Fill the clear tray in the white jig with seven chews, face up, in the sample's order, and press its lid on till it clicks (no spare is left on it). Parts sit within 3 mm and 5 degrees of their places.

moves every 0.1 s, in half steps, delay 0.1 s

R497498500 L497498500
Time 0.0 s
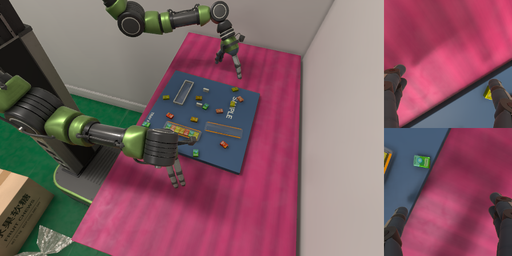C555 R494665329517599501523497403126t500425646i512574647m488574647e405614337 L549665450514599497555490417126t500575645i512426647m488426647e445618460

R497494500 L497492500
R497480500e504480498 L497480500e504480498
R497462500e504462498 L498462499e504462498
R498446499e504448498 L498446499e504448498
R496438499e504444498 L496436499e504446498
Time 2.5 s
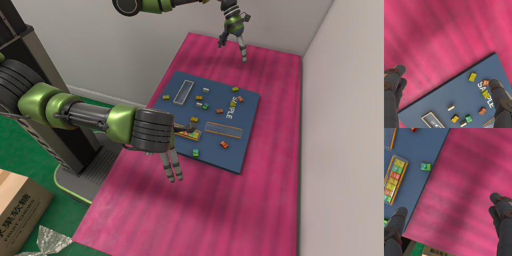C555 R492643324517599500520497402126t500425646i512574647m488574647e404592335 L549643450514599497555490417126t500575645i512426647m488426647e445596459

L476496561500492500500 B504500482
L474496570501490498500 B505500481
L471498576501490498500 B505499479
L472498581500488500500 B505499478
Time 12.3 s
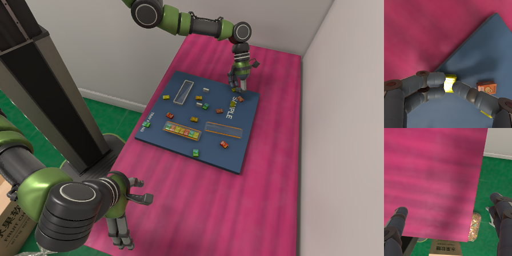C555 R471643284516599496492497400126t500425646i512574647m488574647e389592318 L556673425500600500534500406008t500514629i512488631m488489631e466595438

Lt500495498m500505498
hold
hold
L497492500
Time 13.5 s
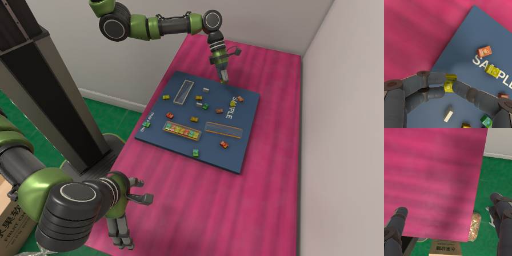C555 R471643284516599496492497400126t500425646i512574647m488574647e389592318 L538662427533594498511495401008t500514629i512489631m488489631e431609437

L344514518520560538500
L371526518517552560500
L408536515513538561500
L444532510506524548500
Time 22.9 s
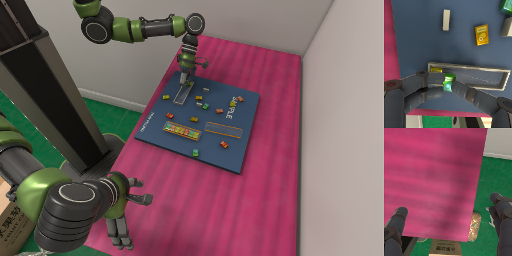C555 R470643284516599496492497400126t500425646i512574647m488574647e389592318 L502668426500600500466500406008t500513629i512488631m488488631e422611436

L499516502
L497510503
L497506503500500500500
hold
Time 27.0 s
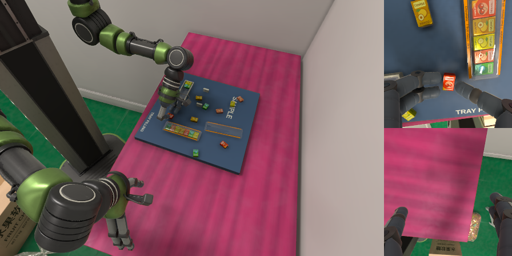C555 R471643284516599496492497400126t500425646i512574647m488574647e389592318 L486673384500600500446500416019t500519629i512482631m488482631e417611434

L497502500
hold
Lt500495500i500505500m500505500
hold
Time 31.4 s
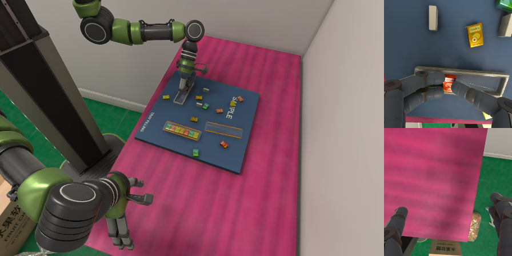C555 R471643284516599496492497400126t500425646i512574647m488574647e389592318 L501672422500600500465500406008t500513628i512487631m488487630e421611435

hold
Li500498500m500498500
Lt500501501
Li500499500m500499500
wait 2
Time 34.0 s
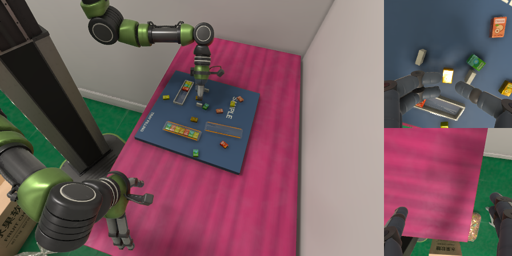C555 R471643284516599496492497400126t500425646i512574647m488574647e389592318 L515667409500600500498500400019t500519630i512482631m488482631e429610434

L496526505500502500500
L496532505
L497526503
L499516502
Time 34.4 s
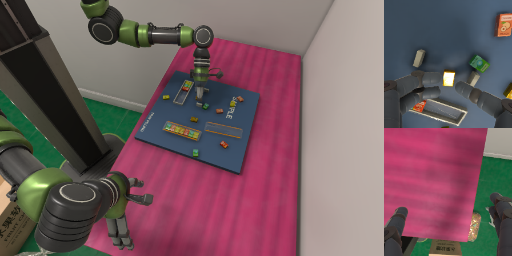C555 R471643284516599496492497400126t500425646i512574647m488574647e389592318 L515671410500600500497500400019t500519630i512482631m488482631e429610434

L499508502
hold
L497500500
hold
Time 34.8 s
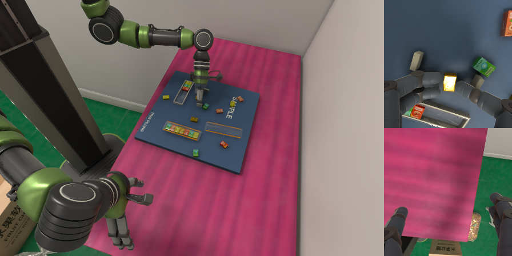C555 R471643284516599496492497400126t500425646i512574647m488574647e389592318 L515674410500600500497500400019t500519630i512482631m488482631e429610434

Lt500495500i500505500m500505500
hold
Lt500495500i500505500m500505500
Li500505500m500505500
Lt500499499i500501499m500501499
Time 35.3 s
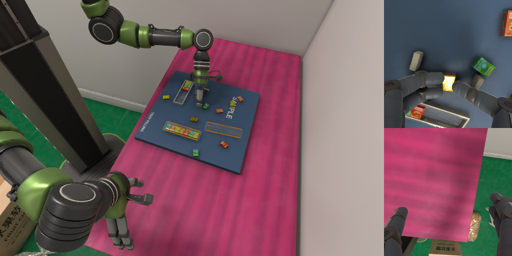C555 R471643284516599496492497400126t500425646i512574647m488574647e389592318 L515673410500600500497500400009t500514629i512487631m488487631e429610434

Lt500498498i500501498m500501498
Lt500497498i500501498m500501498
Lt500496498i500503499m500503499
Li500504499m500504499
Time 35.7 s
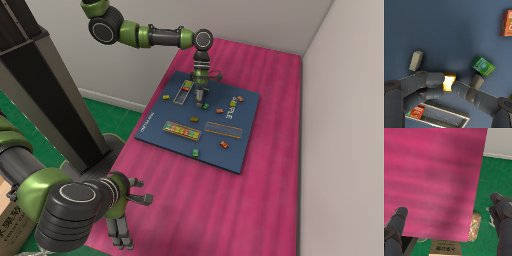C555 R471643284516599496492497400126t500425646i512574647m488574647e389592318 L515673410500600500497500400008t500513628i512487630m488487630e429610434

Lt500495498
hold
Li500504498m500504498
L497496500
L497488500
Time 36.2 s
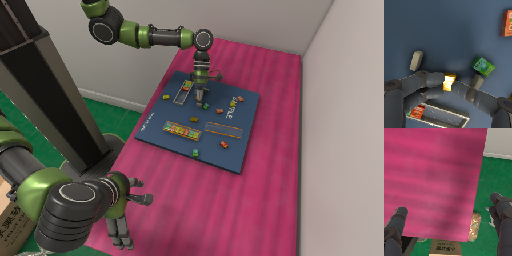C555 R471643284516599496492497400126t500425646i512574647m488574647e389592318 L515673410500600500497500400008t500513629i512487631m488487631e429610434

L488476505500504497500
L473460513500514494500
L448460524498528493500
L423472534500542494500
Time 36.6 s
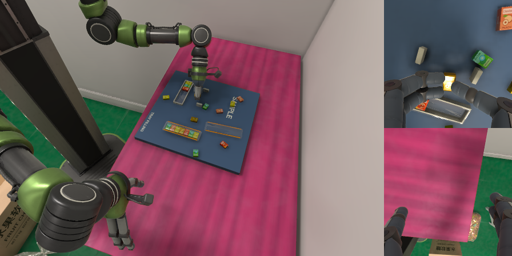C555 R471643284516599496492497400126t500425646i512574647m488574647e389592318 L512669411502600500492500400008t500513629i512487631m488487631e427610434

L418490537502544501500
L434500530503536505500
L460504518502522507500
L482504508
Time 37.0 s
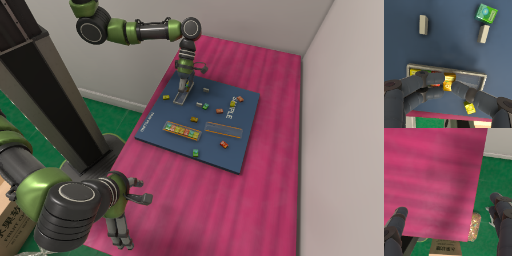C555 R470643284516599496492497400126t500425646i512574647m488574647e389592318 L500667416502600500469500405008t500513629i512487631m488487631e418611435

L493502505500504503500
hold
hold
L497498500502500501500
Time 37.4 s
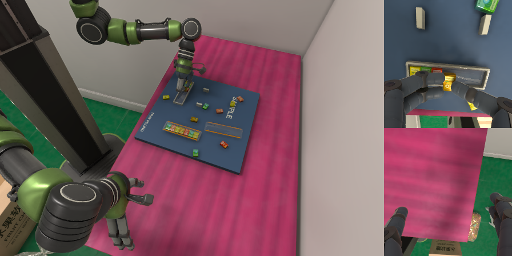C555 R471643284516599496492497400126t500425646i512574647m488574647e389592318 L499668417500600500466500406008t500513629i512487631m488487631e418611435

hold
hold
hold
L499508502
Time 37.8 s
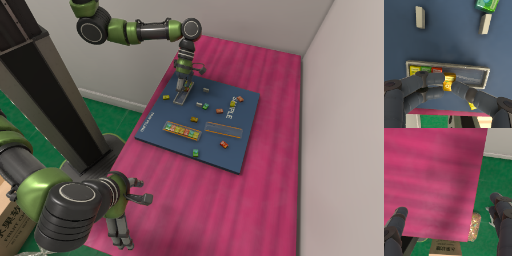C555 R471643284516599496492497400126t500425646i512574647m488574647e389592318 L499668417500600500466500406008t500513629i512487631m488487631e418611435

L497516503
L496520502
L497516500
L499512502
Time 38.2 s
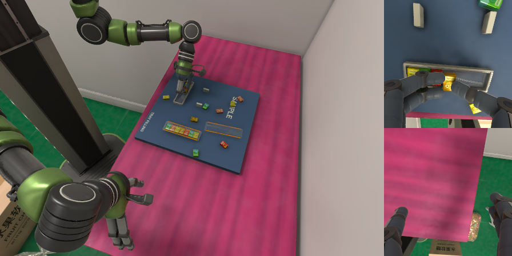C555 R471643284516599496492497400126t500425646i512574647m488574647e389592318 L499670417500600500466500406008t500513629i512487631m488487631e418611435

L499506504
hold
Lt500496498i500503498m500503498
Lt500499499i500501499m500501499
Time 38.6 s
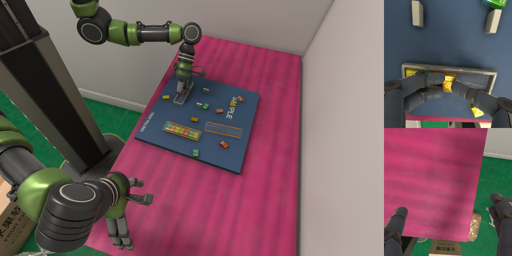C555 R471643284516599496492497400126t500425646i512574647m488574647e389592318 L499672418500600500466500406008t500513629i512487631m488487631e418611435

Lt500501500i500499500m500499500
Lt500502500i500497500m500497500
Lt500503500
hold
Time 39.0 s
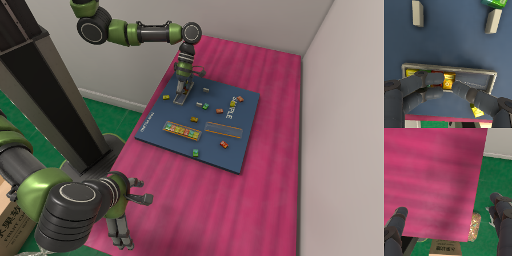C555 R471643284516599496492497400126t500425646i512574647m488574647e389592318 L499672418500600500466500406011t500514629i512486630m488486630e418611435

L499500502
hold
hold
Lt500501501
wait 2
L497488500
L494480498498496499500t500502500i500498500m500498500
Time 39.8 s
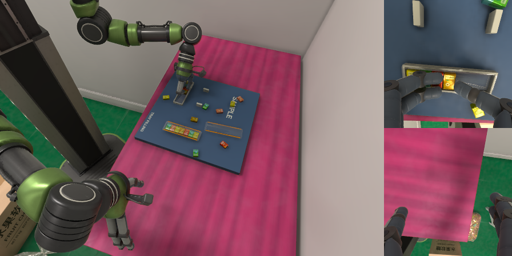C555 R471643284516599496492497400126t500425646i512574647m488574647e389592318 L499672418500600500466500406015t500517630i512485630m488485630e419611435

L477470490497484492500
L453468481495466488500
L421474466495442488500
L402486455494426495500
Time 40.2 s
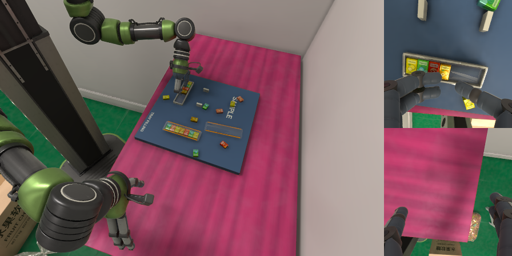C555 R471643284516599496492497400126t500425646i512574647m488574647e389592318 L495667416504600499478500402018t500519630i512483630m488483630e412611435

L411498460498434506500
L437506469501452511500
L469508484502474510500
L488506492500488506500
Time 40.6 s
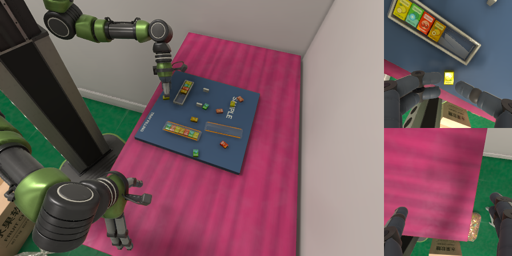C555 R470642284517599496492497400126t500425646i512574647m488574647e389592318 L481667409502600500514500401019t500519630i512483630m488483630e392609438

hold
L499500502
L497498503500500500500
L496500502
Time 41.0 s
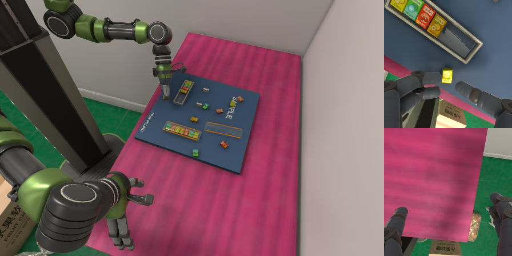C555 R471643284516599496492497400126t500425646i512574647m488574647e389592318 L481667408500600500518500402019t500519630i512483630m488483630e391609438

L497514503
L499528504
L499532504
L499526504
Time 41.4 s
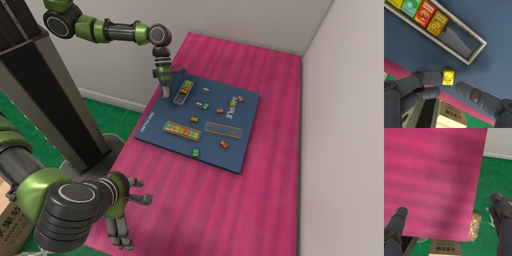C555 R470643284516599496492497400126t500425646i512574647m488574647e389592318 L480670409500600500518500402019t500519630i512483630m488483630e392609438

L497516503
L499510502
L497504500
hold
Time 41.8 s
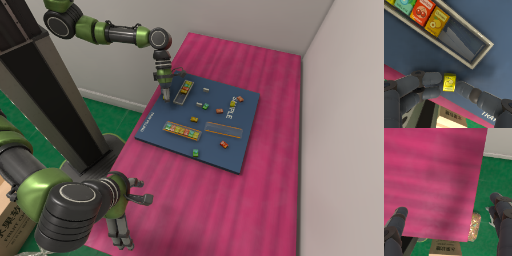C555 R471643284516599496492497400126t500425646i512574647m488574647e389592318 L480673409500600500518500402019t500519630i512483630m488483630e392609438

hold
Lt500495500i500505500m500505500
hold
Lt500495500i500505500m500505500
Lt500499500i500501500m500501500
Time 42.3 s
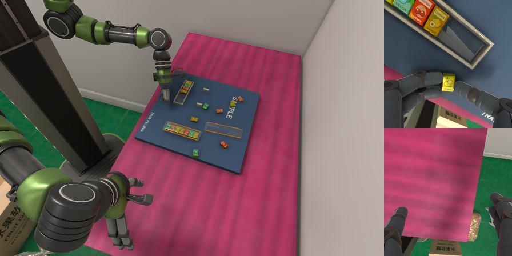C555 R471643284516599496492497400126t500425646i512574647m488574647e389592318 L480674409500600500518500402012t500515630i512486631m488486631e392609438

Lt500498498i500501499m500501499
Lt500497498i500502499m500502499
hold
Lt500497499i500503499m500503499
hold
Lt500496498i500504498m500504498
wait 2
L499492502
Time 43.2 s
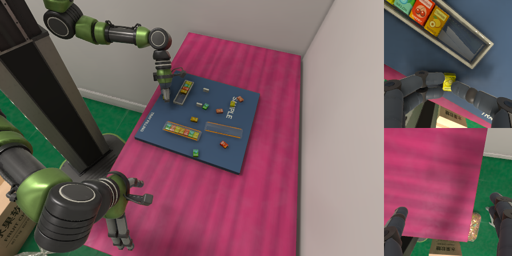C555 R471643284516599496492497400126t500425646i512574647m488574647e389592318 L480673409500600500518500402008t500513628i512487630m488487630e392609438

L499480502498502499500
L500456503498516490500
L502436501496534480500
L505436504495562466500
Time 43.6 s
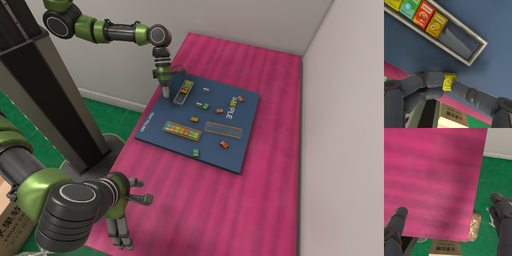C555 R471643284516599496492497400126t500425646i512574647m488574647e389592318 L481669409503600499513499401008t500513628i512487630m488487630e391609438

L506448505497584455500
L510470506504600450500
L512486505512606452500
L515496505524610460500
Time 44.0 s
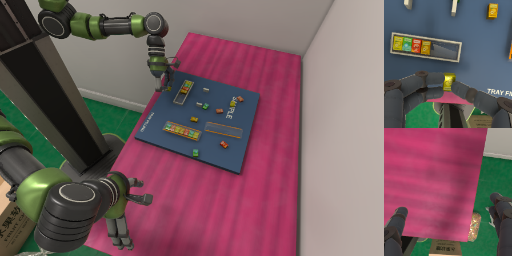C555 R470643284516599496492497400126t500425646i512574647m488574647e389592318 L483661410527596492463502407008t500513628i512487630m488487630e388608437

L516500503532610467500
L517500502538610472500
L516500503542608473500
L516498503545606473500
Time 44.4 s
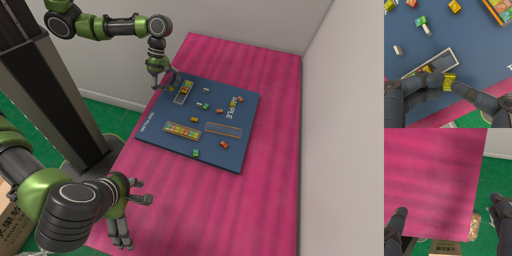C555 R471643284516599496492497400126t500425646i512574647m488574647e389592318 L486661410539591487417528451008t500513628i512487630m488487630e392609438

L516498503548604475500
L516498503548604478500
L516498503551604481500
L516498503553604485500
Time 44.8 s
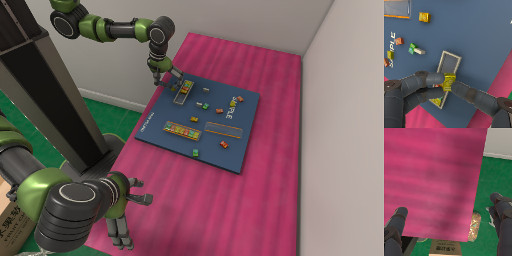C555 R471643284516599496492497400126t500425646i512574647m488574647e389592318 L489661411544589486413546518008t500513628i512487630m488487630e397610440

L517498504553604488500
L519498503555606492500
L517498504554606496500
L519498503552606508500
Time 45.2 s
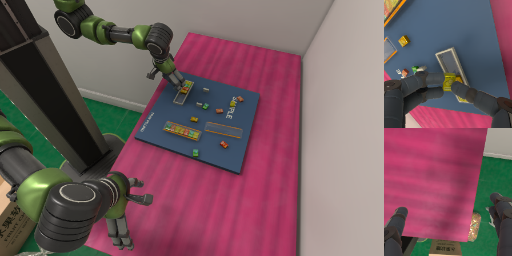C555 R471643284516599496492497400126t500425646i512574647m488574647e389592318 L492661411541590487448535578008t500513628i512487630m488487630e400610441

L519502503550606522500
L520510501544604535500
L519520503539596544500
L516530503527576542500
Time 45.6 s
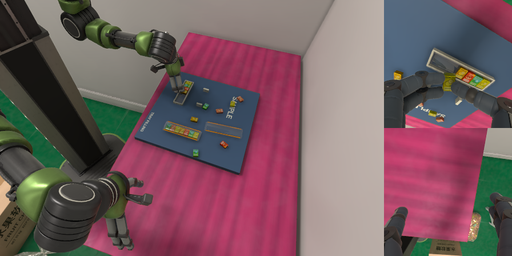C555 R470643284516599496492497400126t500425646i512574647m488574647e389592318 L496662411521597493505507600008t500513628i512487630m488487630e405611439

L510534504518552534500
L503526503510528522500
hold
hold
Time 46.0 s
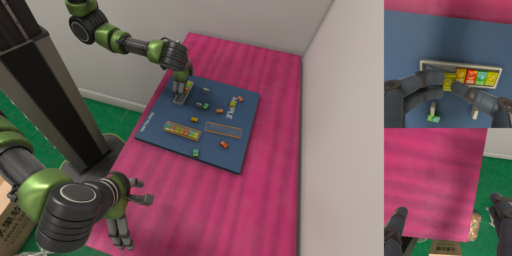C555 R471643284516599496492497400126t500425646i512574647m488574647e389592318 L497667412500600500534500594008t500513628i512487630m488487630e413611435

hold
hold
L497508500
L496516502
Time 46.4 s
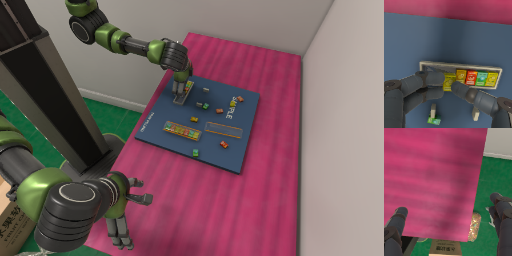C555 R470643284516599496492497400126t500425646i512574647m488574647e389592318 L497668412500600500534500594008t500513628i512487630m488487630e414611435

L496520502
L496516502
L497512503
L499506504
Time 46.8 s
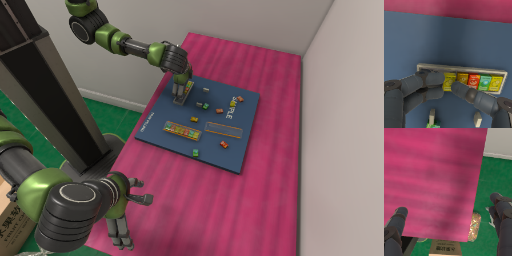C555 R471643284516599496492497400126t500425646i512574647m488574647e389592318 L497671412500600500534500594008t500513628i512487630m488487630e414611435

L499502504
Li500503499m500503499
Lt500499500i500501500m500501500
Lt500501500i500499500m500499500
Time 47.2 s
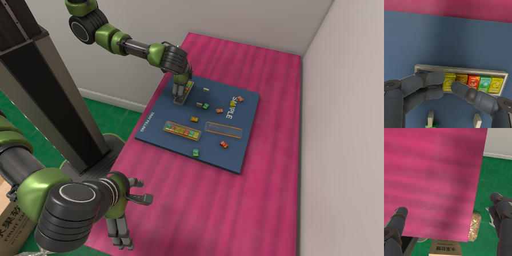C555 R471643284516599496492497400126t500425646i512574647m488574647e389592318 L497671413500600500534500594008t500513628i512487631m488487630e413611435

Lt500503500i500498500m500498500
hold
Li500498500m500498500
Lt500501501
Lt500501501
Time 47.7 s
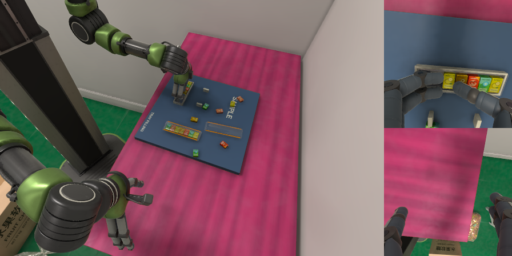C555 R471643284516599496492497400126t500425646i512574647m488574647e389592318 L497671413500600500534500594013t500516629i512485631m488485631e413611435

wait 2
L499490502
L500480500500500497500t500503500i500498500m500498500
L514460493495494485500
L531446482489488470500t500502500i500498500m500498500
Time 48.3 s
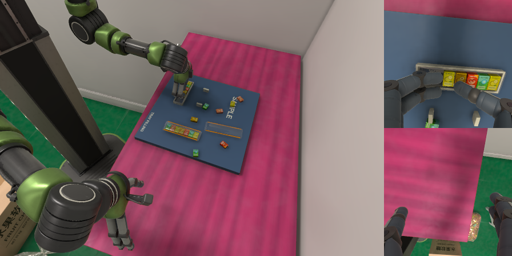C555 R471643284516599496492497400126t500425646i512574647m488574647e389592318 L497670413501600500534500594017t500518629i512484631m488484631e413611435

L563448464481476452500
L587460448473466442500
L609478438473460455500
L619494433477458478500
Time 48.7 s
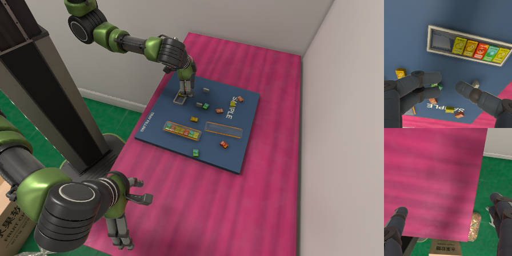C555 R470643284516599496492497400126t500425646i512574647m488574647e389592318 L509662406529595491520503598019t500519629i512482631m488482631e413611435

L616508436490462512500
L608516443501466538500
L589520453508472552500
L564526466512478553500
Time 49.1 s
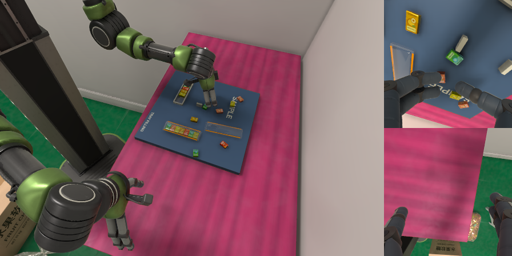C555 R471643284516599496492497400126t500425646i512574647m488574647e389592318 L529664395524597493496508600019t500519629i512482631m488482631e435608424

L537524482513486543500
L514514493509494526500
L500504500
L494500500500500503500
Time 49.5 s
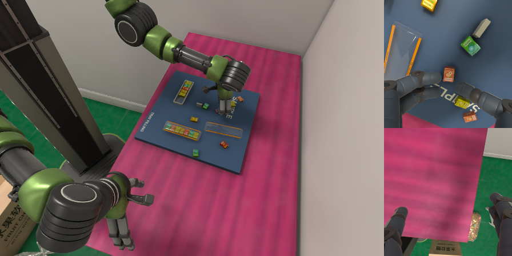C555 R471643284516599496492497400126t500425646i512574647m488574647e389592318 L536668392501600500487500599019t500519629i512482631m488482631e460595412

hold
hold
L497514500
L496528499
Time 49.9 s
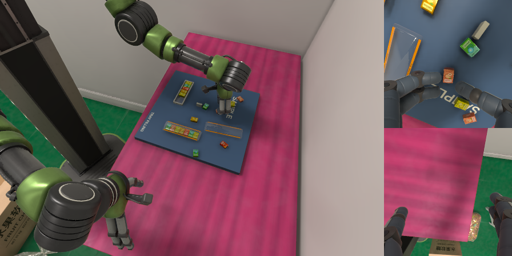C555 R470643284516599496492497400126t500425646i512574647m488574647e389592318 L536668392500600500487500599019t500519629i512482631m488482631e461594412

L494532500
L496524499
L497514500
L497508500
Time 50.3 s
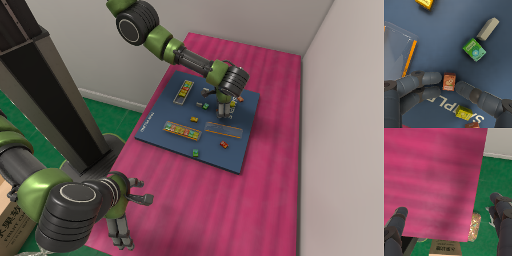C555 R471643284516599496492497400126t500425646i512574647m488574647e389592318 L535673392500600500487500599019t500519629i512482631m488482631e462593411

hold
hold
hold
Lt500496500i500504500m500504500
Lt500495500i500505500m500505500
